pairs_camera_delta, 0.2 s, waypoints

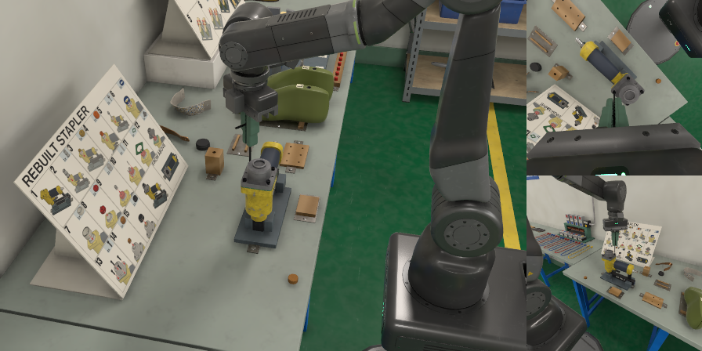R -26 -73 1127, -1 78 62, 60 50 -62, 3. Base. Camera 1673, 1 -78 -62

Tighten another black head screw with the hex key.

position x=+0 y=+0 z=+0 rotation rx=+0.5 ry=-37.5 rz=-30.1 grip=-3 | base forward=+0 left=+0 turn_left=+0.0
